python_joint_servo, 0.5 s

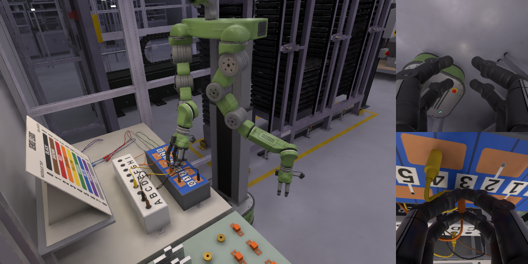R joints -54 17 21 80 22 -123 -3, 468 186 943, 45 3 -89, -5 100 1, 0, tips 18 -4 146, 18 6 147, -18 7 146, -18 -9 146. L joints 105 -30 55 48 155 86 -102, 2 489 669, 0 1 -100, 89 47 1, 24, tips 18 20 146, 18 -20 147, -18 -20 147, -18 20 147. Torso joints 741. Base. Camera 926 927 1586, -56 -67 -49, -75 66 -6
right.servo_j([-0.934, 0.298, 0.359, 1.400, 0.391, -2.145, -0.052])
right.gripper.move(0.000)
right.move_thumb(0.018, -0.004, 0.146)
right.move_index(0.018, 0.006, 0.147)
right.move_middle(-0.018, 0.007, 0.146)
right.move_ring(-0.018, -0.009, 0.146)
left.servo_j([1.830, -0.524, 0.953, 0.846, 2.705, 1.506, -1.785])
left.gripper.move(0.024)
left.move_thumb(0.018, 0.020, 0.146)
left.move_index(0.018, -0.020, 0.147)
left.move_middle(-0.018, -0.020, 0.147)
left.move_ring(-0.018, 0.020, 0.147)
torso.move(0.741)
base.move(0.000, 0.000, 0.000)

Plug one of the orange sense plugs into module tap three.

right.servo_j([-0.924, 0.304, 0.398, 1.387, 0.464, -2.231, -0.023])
right.move_thumb(0.018, 0.008, 0.140)
right.move_index(0.018, -0.013, 0.137)
right.move_middle(-0.018, -0.011, 0.137)
right.move_ring(-0.018, 0.011, 0.137)
left.servo_j([1.830, -0.529, 0.957, 0.850, 2.704, 1.508, -1.787])
left.gripper.move(0.023)
left.move_ring(-0.018, 0.019, 0.147)
